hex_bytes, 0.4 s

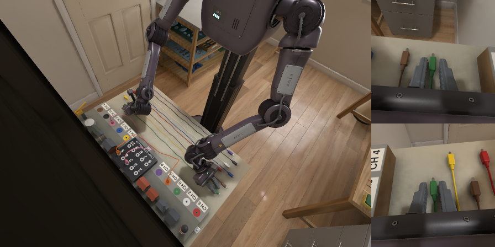R -261 835 647, -57 62 54, 69 0 72, 19. L 224 835 188, 58 61 -54, -68 0 -73, 19. Base. Camera 1661, 8 84 54, 99 -10 0

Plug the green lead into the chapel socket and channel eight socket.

7B380287E800800800D437B97FD8837FF805809D43800800800
